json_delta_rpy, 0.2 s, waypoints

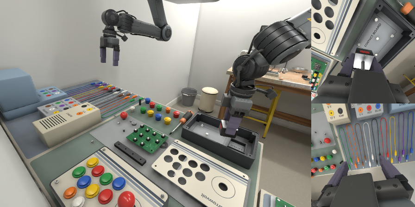R 275 -290 223, 17 0 -99, 0 -100 0, 94. L 265 349 102, 0 0 -100, -93 -37 0, 50. Base. Camera 750 375 400, -71 -51 -48, -60 80 4

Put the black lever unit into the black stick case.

{"right": {"position": {"x": 0.0, "y": -0.1, "z": -0.2}, "rotation": {"roll": -0.1, "pitch": 0.0, "yaw": 0.0}}, "left": {"position": {"x": -22.2, "y": 36.9, "z": -3.6}, "rotation": {"roll": 0.0, "pitch": 0.0, "yaw": -17.0}, "grip": 0.42}}
